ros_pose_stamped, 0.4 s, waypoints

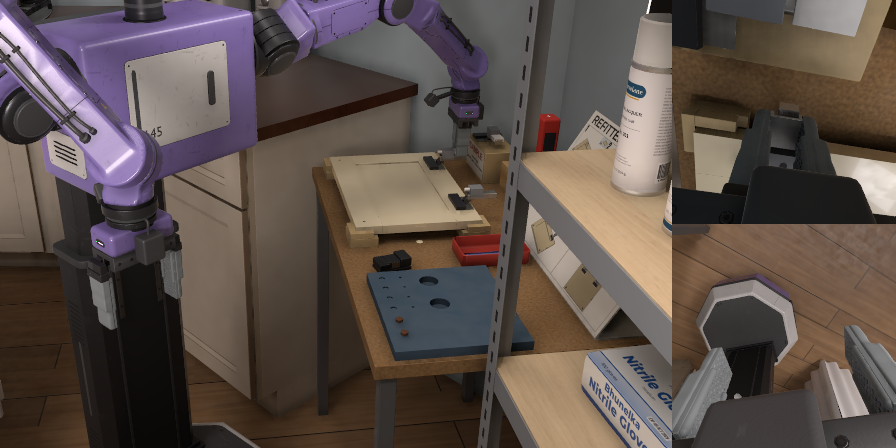R 340 -250 981, 0 0 -100, -1 -100 0, 94. L 150 804 859, -1 -1 -100, 77 -64 0, 23. Base. Camera 1145 -757 1548, -60 67 -44, 74 67 1
right_pose: {position: {x: 0.3404, y: -0.2499, z: 0.9807}, orientation: {x: -1.000, y: 0.003, z: 0.001, w: 0.000}}
right_gripper: {position: 0.0940}
left_pose: {position: {x: 0.1505, y: 0.8040, z: 0.8590}, orientation: {x: 0.906, y: 0.423, z: -0.005, w: 0.001}}
left_gripper: {position: 0.0230}
base: {forward: 0.0000, left: 0.0000, turn_left: 0.000}

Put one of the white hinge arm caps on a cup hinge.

right_pose: {position: {x: 0.3405, y: -0.2502, z: 0.9806}, orientation: {x: -1.000, y: 0.003, z: 0.001, w: 0.001}}
left_pose: {position: {x: 0.1521, y: 0.8027, z: 0.8547}, orientation: {x: 0.906, y: 0.424, z: -0.004, w: 0.000}}
left_gripper: {position: 0.0000}
